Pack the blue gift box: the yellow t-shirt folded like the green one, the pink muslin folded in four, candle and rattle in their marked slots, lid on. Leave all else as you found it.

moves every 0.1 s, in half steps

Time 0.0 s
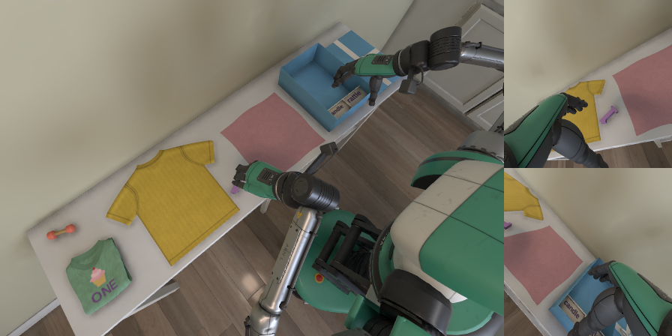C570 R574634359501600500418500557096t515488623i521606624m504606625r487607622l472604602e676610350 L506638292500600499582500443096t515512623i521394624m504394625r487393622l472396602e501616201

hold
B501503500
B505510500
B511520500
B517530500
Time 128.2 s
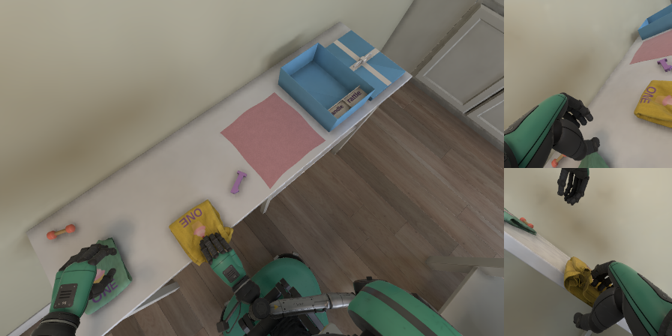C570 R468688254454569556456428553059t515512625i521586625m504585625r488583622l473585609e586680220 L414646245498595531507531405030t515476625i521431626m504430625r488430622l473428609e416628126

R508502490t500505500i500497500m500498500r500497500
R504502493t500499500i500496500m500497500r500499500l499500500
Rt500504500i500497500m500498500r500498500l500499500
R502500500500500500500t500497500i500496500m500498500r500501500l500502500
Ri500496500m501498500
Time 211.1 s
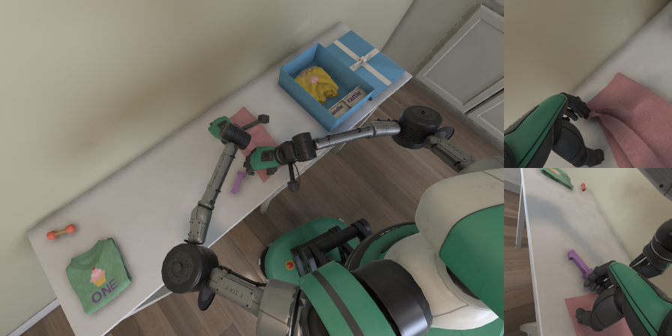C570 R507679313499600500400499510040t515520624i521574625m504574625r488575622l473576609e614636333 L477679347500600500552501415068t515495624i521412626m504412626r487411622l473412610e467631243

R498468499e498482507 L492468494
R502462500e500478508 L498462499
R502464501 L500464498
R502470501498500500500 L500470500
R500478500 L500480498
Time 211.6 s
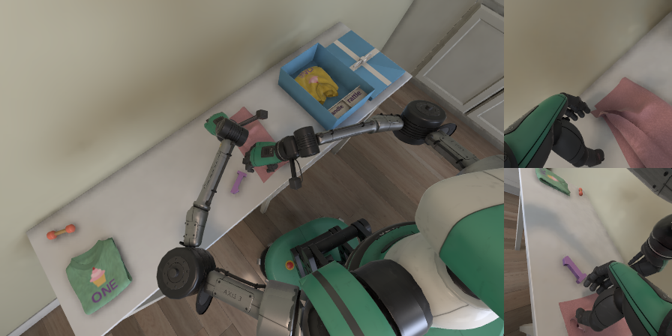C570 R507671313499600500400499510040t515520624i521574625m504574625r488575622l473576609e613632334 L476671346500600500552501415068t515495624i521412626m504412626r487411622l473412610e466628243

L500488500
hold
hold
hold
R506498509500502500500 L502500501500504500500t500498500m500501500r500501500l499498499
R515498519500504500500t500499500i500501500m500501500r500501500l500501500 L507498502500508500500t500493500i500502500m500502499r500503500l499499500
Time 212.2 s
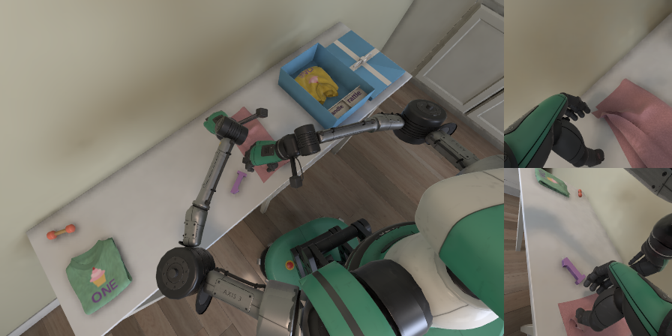C570 R507670314499600500401499510040t515520624i521574625m504574625r488575622l473576609e613632334 L476670346500600500551500414068t515495624i521412626m504412626r487411622l473413610e466628243

R523498534500508502500 L512498505498512499500t500499500i500499500m500500499
R526498541500508502500 L514498507498514499500t500495500i500502500m500502500r500503500l499500499
R527496545500510502500 L514498507496514499500t500499500i500501500m500502500l500499500
R529496542500510500500i500501500l500501500 L514498507496514499500t500498500i500503500m500505500r500503500l500503499e500492508
R529496542502510500500 L512498507498516499500i500504500
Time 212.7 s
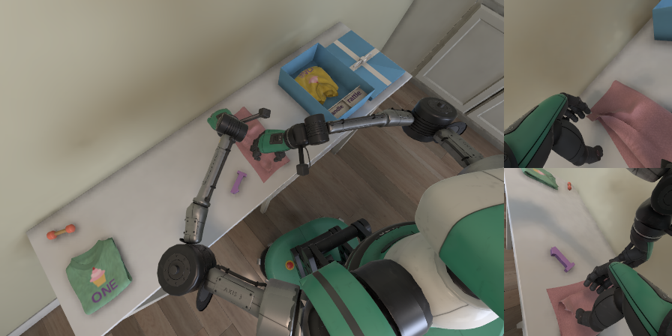C570 R513669323498600500402498518041t515519624i521575625m504575625r488576622l473577609e621632336 L480670348501600497541497409060t515490625i521414626m504415625r487415622l473413609e466627245

R529498544502508500500t500499500m500501500r500501500 L512498507498516499500t500498500m500504500r500503500l500504500
R527496545500508500500 L514496507498516499500i500504500
R527496545500510500500l500501500e532492505 L514498507496516499500t500497500i500501500m500501500r500503500l500502500
R527496543500510502500e532490505 L514500507496516499500t500491500i500504500m500502500
R526496541500508502500 L514500507496518499500t499500500i500500499m499500500
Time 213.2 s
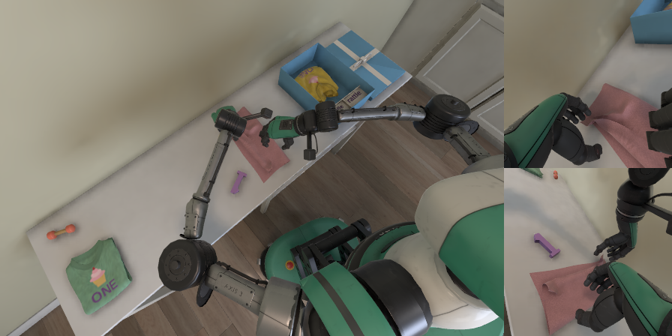C570 R520668335498600501403497526043t514518624i521576625m504576625r488576622l473579609e629630338 L483669349501600494528494404051t515485625i521418626m504419625r487420622l473418609e467626247

R522498532500506500500 L514504505494522499500t500495500i500504500m500503500
R516498525500506500500t501499500i500501500 L512506507494526499500t500503500i500501500m500501500
R513500521 L510508508492528500500
R513498521500504500500 L508510508492528500500
R513498521500504500500 L510510506492528500500t500501500
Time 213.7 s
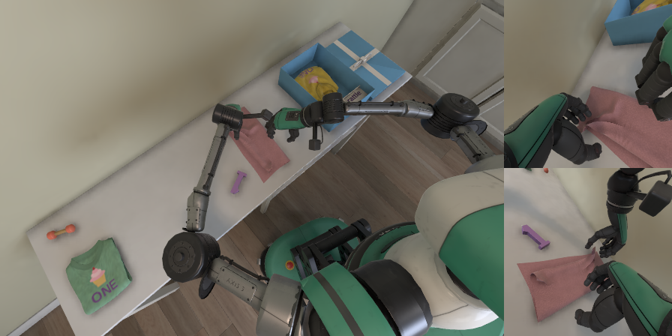C570 R524668342497600501405497530044t515517624i521576625m504576625r488576622l473579609e634630338 L486671351500599488506488401050t515486625i521421625m504421625r487420622l473418609e468627251

R513498521500506500500m500501500r500501500 L512510507492528500500
R513498519 L510508508492528502500
R513498519502504501500 L510508508492528502500
R515498521502504501500 L510508506492528500500
R515498521500506500500t500499500l500501500 L512510505490528500500
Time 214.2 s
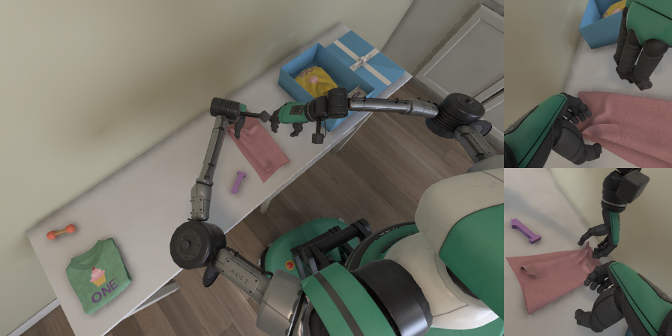C570 R528668347497600502406496534044t515517624i521576625m504577625r487577622l473579609e637630338 L488674353495598481482480404050t515486625i521421625m504421625r487420622l473418609e471627256

R516498525500506500500 L509516504492528500500
R517498527500506500500 L504524501494526501500
R517498527500506500500 L497526497498520500500
R513498521 L497522495500512500500
R509498512500502500500 L497514497500506500500
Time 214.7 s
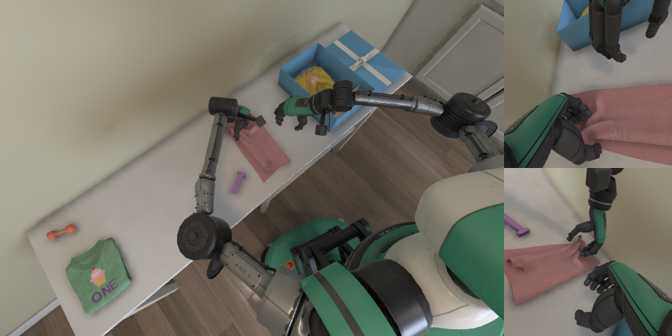C570 R532668353497600502408496538045t515517624i521576625m504577625r487577622l473580609e640630338 L488679353491597478464476410050t515486625i521421625m504421625r487420622l473418609e474629260

hold
L500500500
hold
hold
hold
L497498495
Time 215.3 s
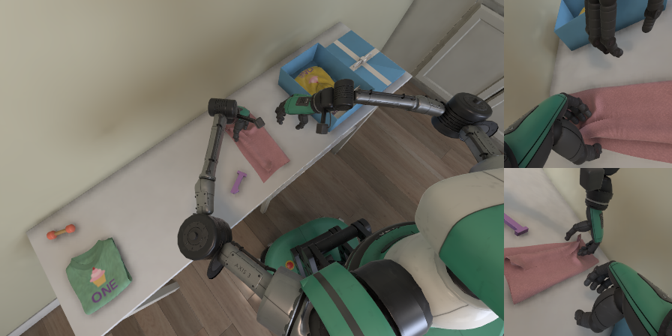C570 R532668354497600502408496538045t515517624i521576625m504577625r487577622l473580609e641629338 L488680352490597478463476410050t515486625i521421625m504421625r487420622l473418609e474629260

L492498492
L488500486
L486500483
L483500480
L481500480
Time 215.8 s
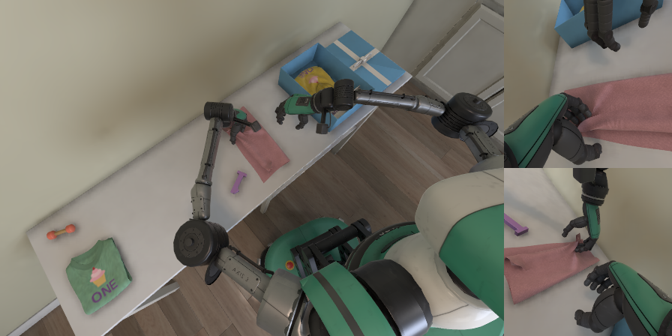C570 R532667354497600502408496538045t515517624i521576625m504577625r487577622l473580609e641629338 L485680349490597478463476410050t515486625i521421625m504421625r487420622l473418609e472629256

L481500480e487492481
L483500481
L488498478
L496500476
L498500474
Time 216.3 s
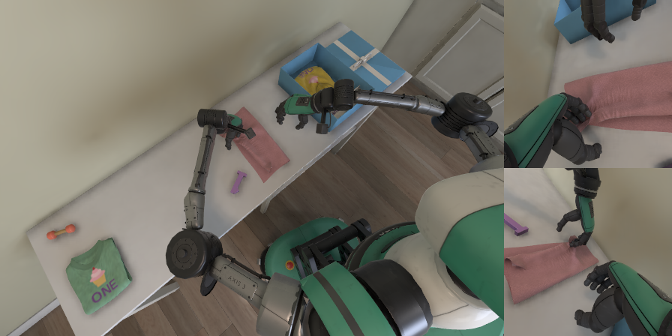C570 R532668354497600502408496538045t515517624i521576625m504577625r487577622l473580609e641629338 L482680344490597478463476410050t515486625i521421625m504421625r487420622l473418609e469628251

L500500475
L505498476500498500500
L511498477
L513500478500498498500
L513500478500498498500
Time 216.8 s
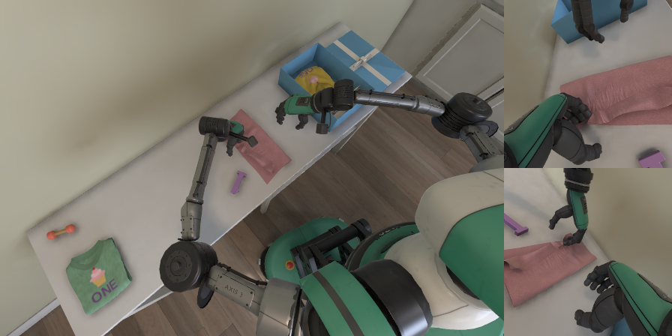C570 R532668354497600502408496538045t515517624i521576625m504577625r487577622l473580609e641629338 L484680338491597478464476410050t515486625i521421625m504421625r487420622l473418609e467628245

L510500483
L507500488
L504500493
hold
hold
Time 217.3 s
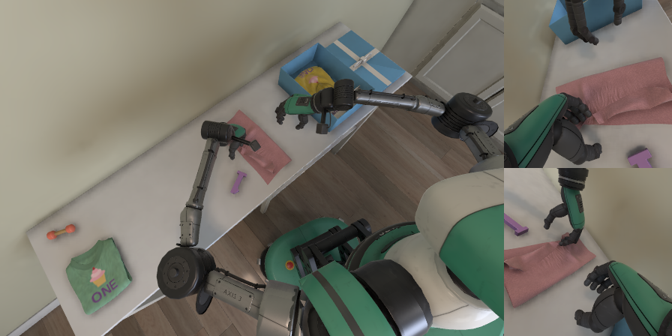C570 R532668354497600502408496538045t515517624i521576625m504577625r487577622l473580609e641629338 L485680335492597478464476410050t515486625i521421625m504421625r487420622l473418609e466628243

hold
L501498494500504500500
L501498487500512502500
L499500478499518502500
L497500472498522500500
L493500471500522500500
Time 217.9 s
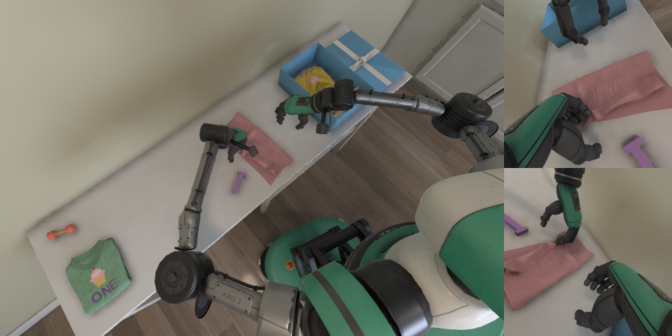C570 R532667354497600502408496538045t515517624i521576625m504577625r487577622l473580609e641629338 L485680331488597478455475414050t515486625i521421625m504421625r487420622l473418609e465628240

L491500473500520500500
L486500475500516500500
L482500478500512500500
L478500479500508500500
L479498480500506500500
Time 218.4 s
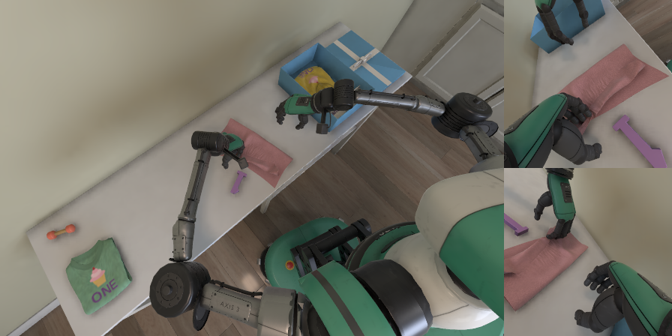C570 R532667354497600502408496538045t515517624i521576625m504577625r487577622l473580609e641629338 L481680325486597481444476421050t515486625i521421625m504421625r487420622l473418609e464627235

L479492482501500498500
L486484485503496497500
L494478491507492496500
L504478499509490494500
L512478505509488494500
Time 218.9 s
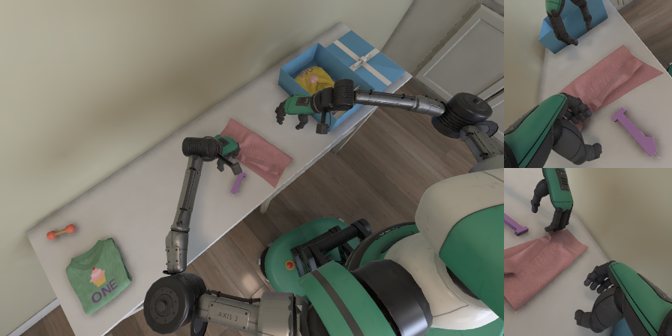C570 R532667354497600502408496538045t515517624i521576625m504577625r487577622l473580609e641629338 L479676323489598484446481418050t515486625i521421625m504421625r487420622l473418609e462626229

L518478508509488494500
L518478508509488494500
L516480508509488494500
L514484507507490496500
L510488506505492497500
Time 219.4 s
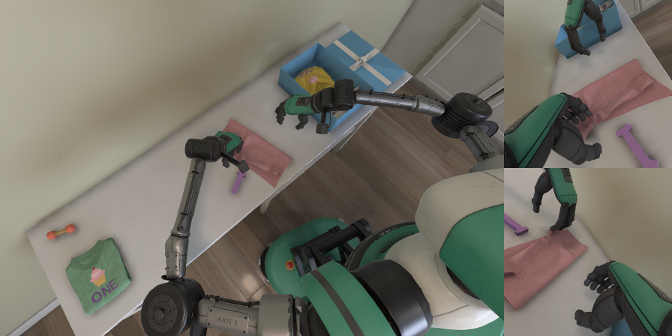C570 R532667354497600502408496538045t515517624i521576625m504577625r487577622l473580609e641629338 L483672325495599490453489412050t515486625i521421625m504421625r487420622l473418609e462625227

hold
hold
hold
R497500495500492500500 L496498501502496500500
R495500487500484502500r500499500l500499500 L490496502502492500500i500501500r500501500l500501500e497490495
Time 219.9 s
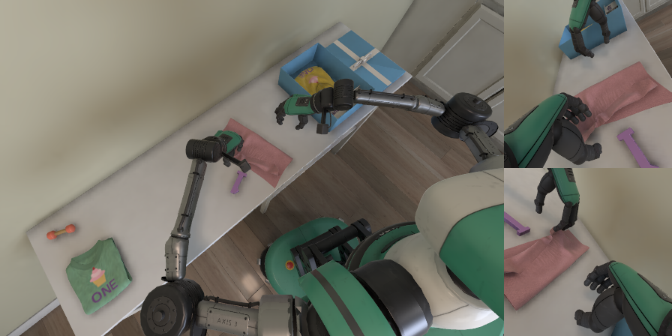C570 R532668353497600502407496537045t515517624i521576625m504577625r487577622l473580609e641629338 L483671326496600492456491411050t515486625i521421625m504421625r487420622l473418609e462625226

R491502480500474502500t500505500i500498500m500499500 L485494506504486499500
R491502473500468502500t500502500m500498500r500498500l500498500 L481494507504484499500t500499500
R489502472500464502500t500503500m500499500e496496501 L481492507504482499500
R489502472499464502500t500507499i500497500m500498500r500498500l500498500 L479494507504482499500
R489502472499464502500t500501500i499500500m500499500 L479494507504482499500m500501500
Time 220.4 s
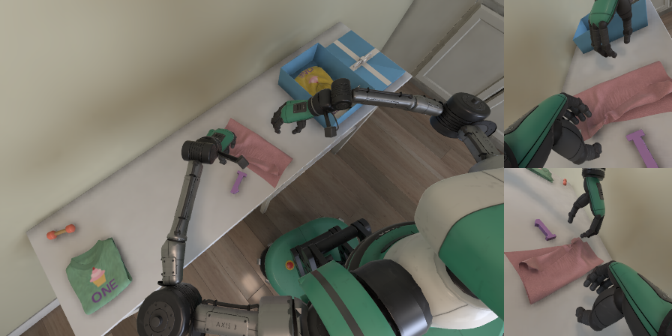C570 R529668347495600501400495507037t515523624i521573625m504575625r488575622l473577609e640630338 L478669328498600495470495405049t515485625i521422625m504421625r487421622l473419609e461623225

R489504472499464502500t500504500i500498500m500498500r500498500l500498500 L479494507504482499500m500500501r500501500l500501500
R489504472500464502500t500498500i500500501m499500500 L479492507506482499500t500495500i500503500m500501500
R489502472500464500500t500504500i500498500m500499500r500498500l500498500 L479492507506482499500t500499500i500501500
R489502472498464500500t500499500m500498500 L481494507504482499500
R489504472499464502500t500502500i500498500m500499500r500498500l500498500 L481494507504482499500
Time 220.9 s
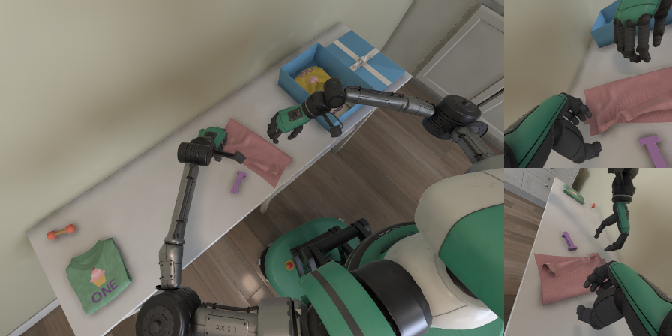C570 R526669340494600498403493476034t515524624i521572625m504573625r488572622l473575609e635631338 L473668329500600499486499401046t515483625i521423626m504422625r487422622l473420609e461623223

R489508474499464502500t500506499i500496499m500498499 L480494509504482499500
R489510474499464502500t500499500i500501500m501500500r500498500l500498500 L479494507504482499500
R488512474499464502500t500502500i500498500m500498500 L479494507502482501500
R488514474499464502500t500498501i500500501m500499501l500498500 L481494507502480501500
R488516474498464500500i500500501m500501500r500499500 L481494507502480500500
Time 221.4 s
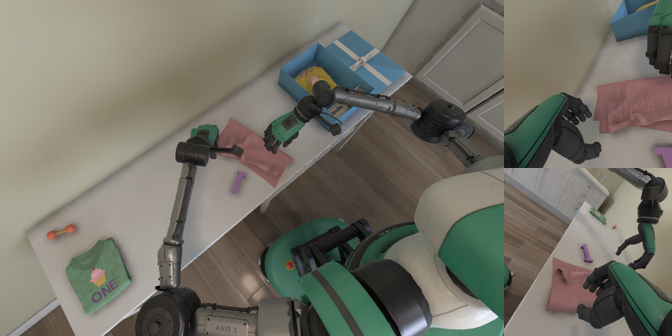C570 R523672333492600495416491447030t515526624i521570626m504571625r488570622l472572609e628634336 L468667332500600501502502400046t515484625i521423626m504422625r487422622l473420609e461622223

R488516474498464500500t500505499i500498499m500499499r500498500l500498500e464502494 L479494507502482500500
R488514474500464502500t499500500i500498500m500499500 L479494507502482500500
R488514474500464502500t500504499i500496499m500498500 L479496507502482501500
R488516474499464502500t500498501i500499501r500499500l500499500 L479496505502480501500
R488514476498466500500t500499500i500499500m500501500l500499500 L481496505502482500500
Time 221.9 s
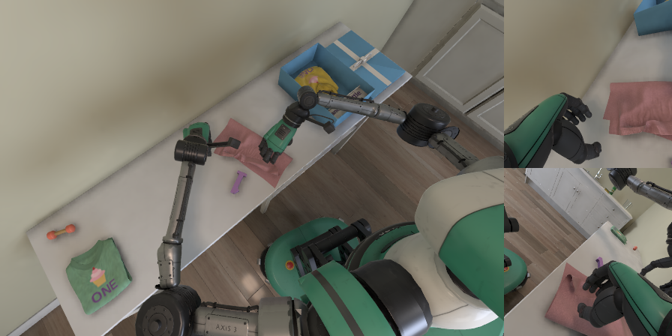C570 R520676327493599492434489425025t515528624i521567625m504570625r488568622l472570609e618636334 L463666333499600503517503402046t515484625i521423626m504422625r487422622l473420609e461622224

R489510482498472500500t500503500i500498500m500499500 L484494504500486500500
R492506485498480500500t500500501i500500499 L489496505500490500500
Rt500501500i500499500m500500501
Rt500498500i500501500m500497500
R502500500
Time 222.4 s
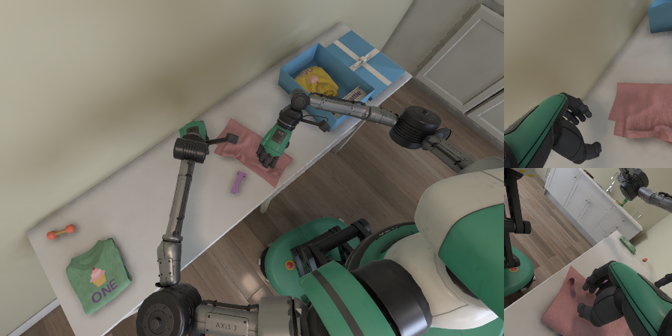C570 R519677324494599490446488417025t515528624i521566625m504568625r488568622l472570609e613636333 L461665334499600504525504403046t515484625i521423626m504422625r487422622l473420609e461622225

hold
L500500498
hold
R500500500
R500504502
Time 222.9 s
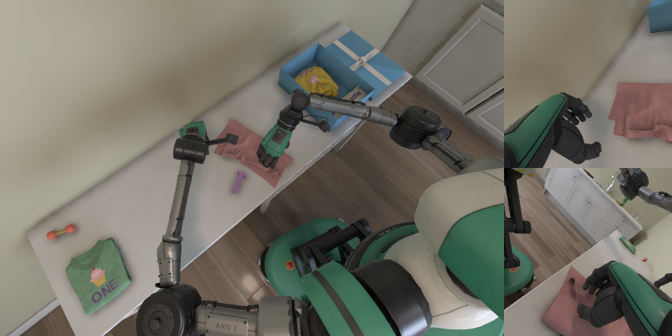C570 R519678324494599490446488417025t515527624i521567625m504567625r488568622l472570609e613636333 L461665334499600503524504403046t515484625i521423626m504422625r487422622l473420609e461622224

R503512505502498500500
R506516507
R506514507
R503508503
hold
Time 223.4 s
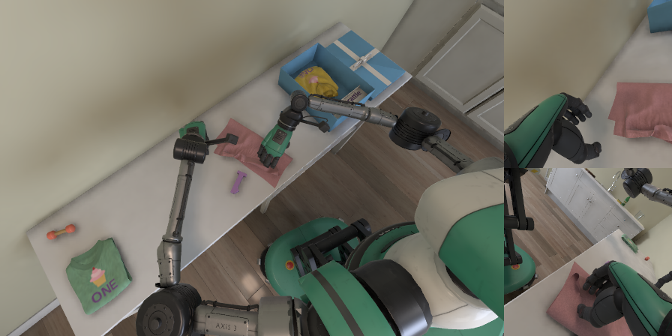C570 R520681325494599491447489416025t515527624i521567625m504567625r488568622l472570609e613637332 L461665334499600503524504403046t515484625i521423626m504422625r487422622l473420609e461622224

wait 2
R502502500
R502504500
R502506500
R502506500
R500506500
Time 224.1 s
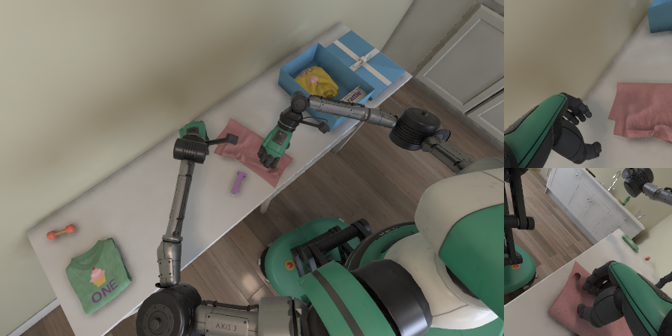C570 R520682325494599491447489416025t515527624i521567625m504567625r488568622l472570609e613638332 L461665334499600503524504403046t515484625i521423626m504422625r487422622l473420609e461622224

R500506500
R500506498
hold
R500506498t500496500i500503500m500503500r500503500l500503500
R499506496
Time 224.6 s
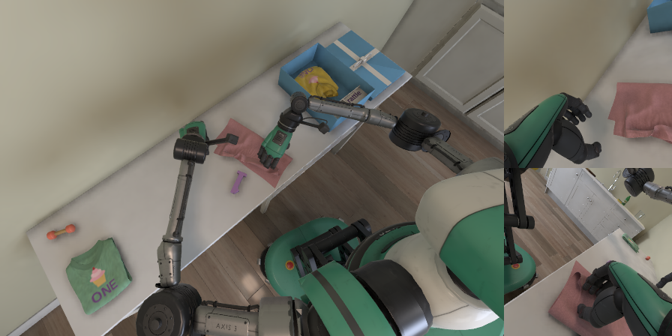C570 R520682325494599491447489416026t515526624i521567625m504567625r488568622l472570609e613638332 L461665334499600504524504403046t515484625i521423626m504422625r487422622l473420609e461622224

R496506493t500493500i500505500m500505500r500505500l500505500
R496506493502500500500t500493500
R496504493t500491500i500505500m500505500r500505500l500505500
R497504495501500498500t500492501
R497504495t500490501i500505500m500505500r500505500l500505500
